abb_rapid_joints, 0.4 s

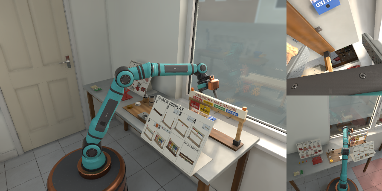R joints 5 23 71 -30 73 84, 926 -181 175, 17 -49 -85, 98 15 12, 98. Base. Camera 98 -1203 779, 27 87 -42, 95 -31 -2
MoveAbsJ [5.0,23.1,71.4,-29.6,73.3,84.0], vmax, fine, tool0;
g_MoveTo 97.9;
Set_base [0.0,0.0,0.0];

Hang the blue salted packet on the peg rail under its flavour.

MoveAbsJ [3.1,24.6,80.2,-35.9,66.5,82.6], vmax, fine, tool0;
